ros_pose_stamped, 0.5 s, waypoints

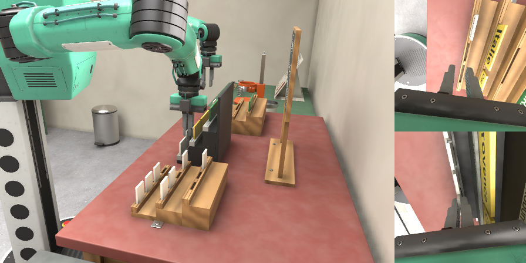R 482 -133 872, -2 -6 -100, 94 -34 0, 4. L 582 227 957, 0 -1 -100, 94 -34 0, 20. Base. Camera 436 -1062 1223, 8 93 -35, 100 -8 2
right_pose: {position: {x: 0.4822, y: -0.1334, z: 0.8720}, orientation: {x: 0.818, y: 0.574, z: -0.025, w: 0.019}}
right_gripper: {position: 0.0039}
left_pose: {position: {x: 0.5822, y: 0.2273, z: 0.9569}, orientation: {x: 0.818, y: 0.575, z: -0.003, w: 0.002}}
left_gripper: {position: 0.0199}
base: {forward: 0.0000, left: 0.0000, turn_left: 0.000}

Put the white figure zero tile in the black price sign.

right_pose: {position: {x: 0.4811, y: -0.1366, z: 0.8593}, orientation: {x: 0.819, y: 0.574, z: 0.003, w: -0.003}}
right_gripper: {position: 0.0000}
left_pose: {position: {x: 0.5839, y: 0.2269, z: 0.9559}, orientation: {x: 0.818, y: 0.575, z: -0.003, w: 0.001}}
base: {forward: 0.0001, left: 0.0001, turn_left: 0.001}
